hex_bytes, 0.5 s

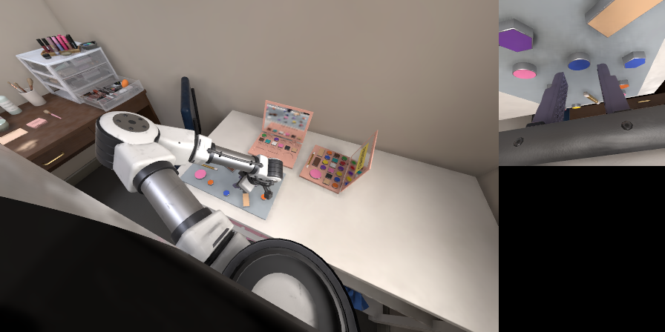R -44 586 383, -51 79 33, -52 2 -85, 36. Base. Camera 622, 0 78 62, 100 0 0

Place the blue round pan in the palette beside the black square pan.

81F7F982D800800800CA5800800800
